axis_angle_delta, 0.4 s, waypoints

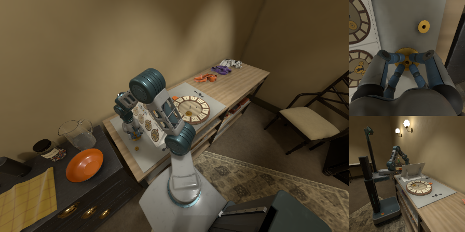R 518 29 873, 0 0 -100, 73 68 0, 22, tips 0 -20 157, 20 0 157, 0 21 157, -21 0 157. Base. Head -41 48. Camera 0 112 1566, 51 -44 -74, -65 -76 0

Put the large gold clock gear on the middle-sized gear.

position: -0.7 -7.7 12.6; rotation: 0.23 -0.97 0.01 1.0; gripper: 0.7; thumb: 0.0 0.6 -0.3; index: -1.3 0.0 -0.6; middle: 0.0 -1.3 -0.6; ring: 1.3 0.0 -0.6
base: 0.0 0.0 0.0
